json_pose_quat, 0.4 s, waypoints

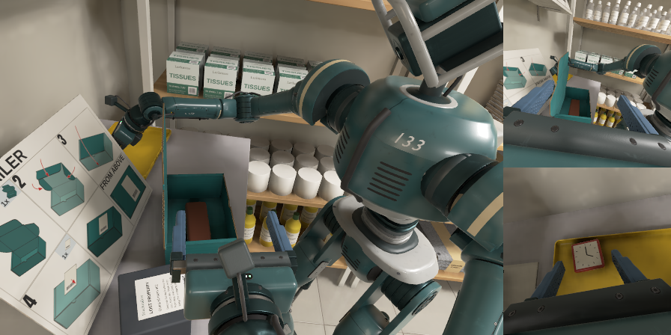R 562 -533 40, 62 -26 -74, -39 -92 0, 81. L 450 73 291, -29 -95 -7, -96 29 -4, 110. Base. Camera 589 329 590, -43 -69 -58, -89 44 13
{"right": {"position": [0.562, -0.533, 0.040], "rotation": [0.071, 0.914, -0.184, 0.354], "gripper": 0.081}, "left": {"position": [0.450, 0.073, 0.291], "rotation": [0.540, 0.425, -0.595, 0.417], "gripper": 0.110}, "base": [0.000, 0.000, 0.000]}

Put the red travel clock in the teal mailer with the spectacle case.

{"right": {"position": [0.577, -0.539, 0.021], "rotation": [0.071, 0.914, -0.183, 0.355]}, "left": {"position": [0.449, 0.073, 0.291]}}
